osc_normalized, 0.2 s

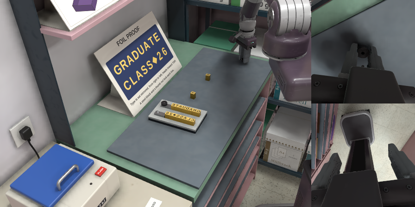R 238 -98 1152, 0 0 -100, 0 -100 0, 94. L 563 192 897, 1 0 -100, -91 -42 0, 24. Base. Camera -892 524 1783, 79 6 -61, 2 -100 -7

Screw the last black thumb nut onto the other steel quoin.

[0.000, 0.000, 0.000, 0.000, 0.000, 0.000, -1.00, -0.010, 0.014, 0.166, -0.001, 0.000, 0.042, 1.00, 0.000, 0.000, 0.000]
